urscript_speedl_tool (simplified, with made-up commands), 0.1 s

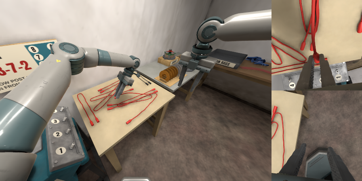R 271 307 396, 5 100 4, 68 0 -73, 56. L -135 455 477, -46 82 -34, 58 -1 -82, 14. Base. Head 0 40. Camera 575, 0 65 76, 100 0 0

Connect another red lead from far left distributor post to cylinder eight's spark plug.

right: speedl(in_tool([-0.207, -0.167, 0.089, -0.03, -0.43, 0.00]), a=5)
right: rq_move(144)
left: speedl(in_tool([-0.034, -0.164, -0.004, 0.00, 0.00, 0.00]), a=5)
left: rq_move(255)
set_base([0.000, 0.000, 0.00])
set_head([0.00, 0.00])
